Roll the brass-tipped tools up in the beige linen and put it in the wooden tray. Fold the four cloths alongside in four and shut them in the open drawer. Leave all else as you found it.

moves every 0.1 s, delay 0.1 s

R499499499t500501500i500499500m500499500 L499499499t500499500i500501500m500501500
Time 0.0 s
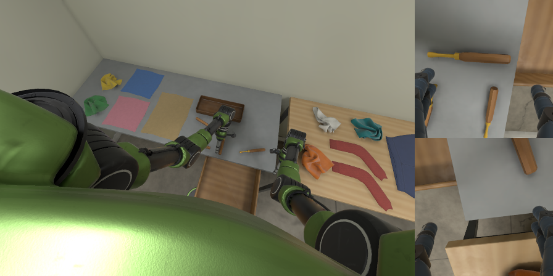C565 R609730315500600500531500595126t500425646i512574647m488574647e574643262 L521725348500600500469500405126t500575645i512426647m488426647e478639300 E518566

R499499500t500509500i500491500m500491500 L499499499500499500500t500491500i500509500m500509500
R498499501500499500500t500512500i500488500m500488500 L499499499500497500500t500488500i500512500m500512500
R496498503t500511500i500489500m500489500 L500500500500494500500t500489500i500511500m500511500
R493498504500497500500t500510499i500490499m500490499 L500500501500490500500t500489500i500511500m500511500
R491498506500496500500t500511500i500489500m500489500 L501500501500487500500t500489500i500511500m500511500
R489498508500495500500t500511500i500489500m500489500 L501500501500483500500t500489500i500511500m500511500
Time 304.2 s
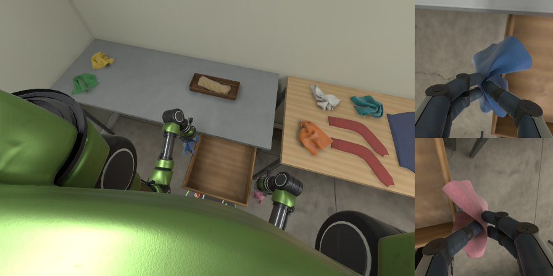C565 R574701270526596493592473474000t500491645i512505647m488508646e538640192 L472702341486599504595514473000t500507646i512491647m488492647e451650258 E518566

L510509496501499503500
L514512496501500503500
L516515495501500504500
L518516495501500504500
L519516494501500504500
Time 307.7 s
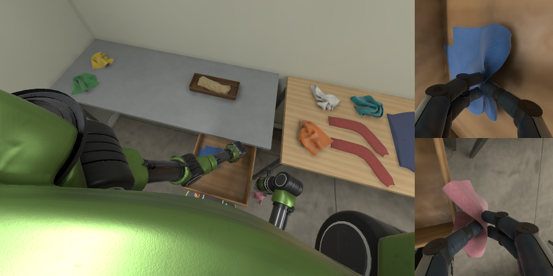C565 R574701270526596493592473474000t500491645i512505647m488508646e537640192 L522747327439577517575563480000t500507646i512491647m488492647e481644283 E518566

L504503498
hold
hold
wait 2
L501500499
L504501498
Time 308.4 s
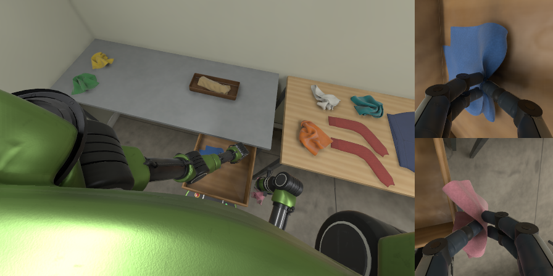C565 R574701270526596493592473474000t500491645i512505647m488508646e537640192 L524748326438576517574565480000t500507646i512491647m488492647e486641285 E518566

L508501497499501499500
L510502496
L510501496
L508501497
L505500498
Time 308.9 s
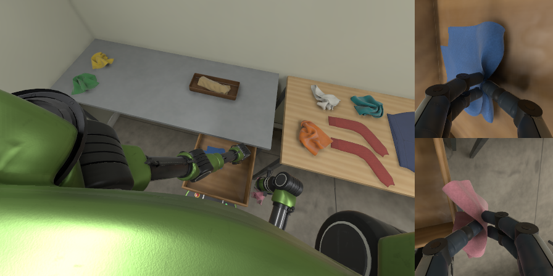C565 R574702270526596493592473474000t500491645i512505647m488508646e537640192 L527749325438577517574564479000t500507646i512491647m488492647e490639287 E518566

hold
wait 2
Lt500491496
Lt500497498i500503498m500502498
Lt500509499i500493499m500492499
Lt500516500i500487500m500486500
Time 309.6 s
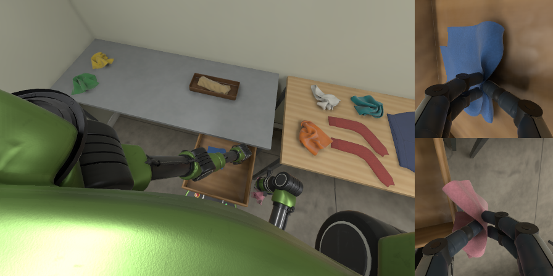C565 R574702270526596493592473474000t500491645i512505647m488508646e537640192 L528749325438577517574564479000t500507645i512490647m488492647e492638287 E518566

Lt500517500i500486500m500485500
Lt500511500i500491500m500490500
Lt500504500i500496500m500496500
hold
Lt500502501
L499499499t500503501
L499498499
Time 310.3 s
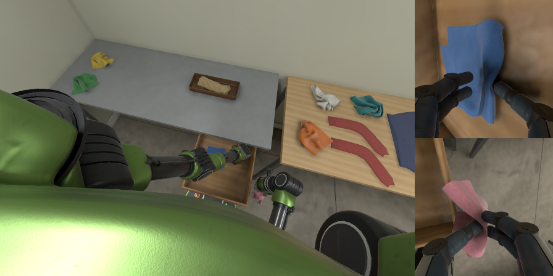C565 R574702270526596493592473474000t500491645i512505647m488508646e537640192 L528749325439577517574564479029t500523645i512477647m488477647e492638287 E518566

L500496499
L502494498t500503501
L504492498
L506490497t500499500
L508485497
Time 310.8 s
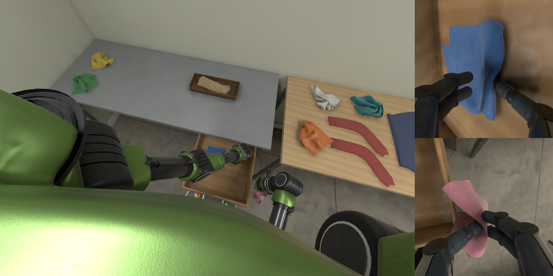C565 R574702270526596493593473474000t500491645i512505647m488508646e537640192 L529747324438577517574564479032t500526646i512477647m488477647e491639286 E518566

L508480497
L505474498
L502470498
L500476499
hold
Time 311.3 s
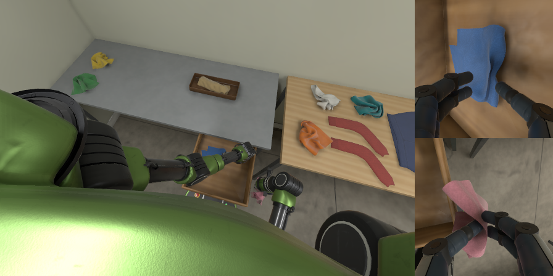C565 R574702270526596493593473474000t500491645i512505647m488508646e537640192 L532737324439577517574564479030t500524646i512477647m488477647e485643282 E518566

hold
hold
hold
L498496500500500499500
L496492500500500497500
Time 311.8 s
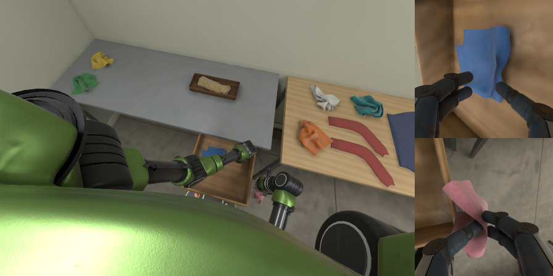C565 R574702270526596493593473474000t500491645i512505647m488508646e537640192 L532735324439577517574564479030t500524646i512477647m488477647e484643282 E518566

L492485501499500494500
L488478502498500490500
L483471503496500487500
L478467504496500485500
L474466505496500483500
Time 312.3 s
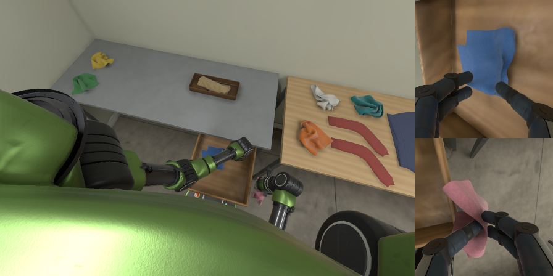C565 R574702270526596493593473474000t500491645i512505647m488508646e537640192 L529729324447583515580555477030t500524646i512477647m488477647e474647278 E518566

L471467506496500483500
L469470507495500483500
L467472508495500483500
L465475509495500484500
L464477509496500484500
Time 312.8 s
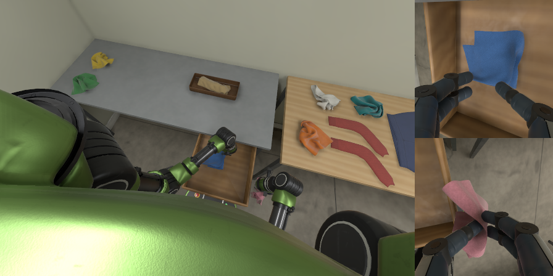C565 R574701270526596493593473474000t500491645i512505647m488508646e538640192 L518716327469595509591532474030t500524646i512477647m488477647e456651269 E518566

L463480509496500485500
L463482509496500485500
L464485509496500487500
L468488509497500489500
L475492507498500492500
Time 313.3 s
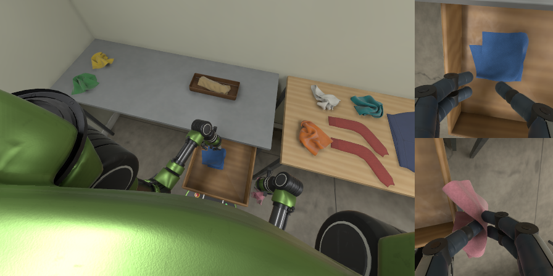C565 R574701270526596493592473474000t500491645i512505647m488508646e538640192 L502707332493600502596507473030t500524646i512477647m488477647e449650259 E518566

L483495505499500494500
hold
hold
hold
hold
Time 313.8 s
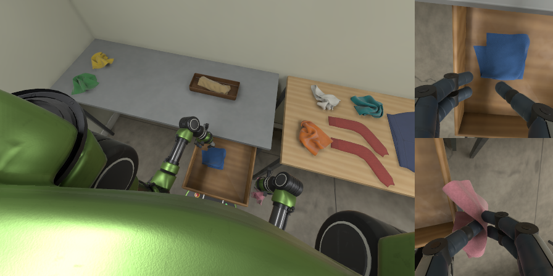C565 R574701270526596493592473474000t500491645i512505647m488508646e538640192 L497706333500600501596500473030t500524646i512477647m488477647e449650257 E518566

R498501500
R496503500
R492506501499500499500
R489509502499499498500
R486512503
R484513503500500498500
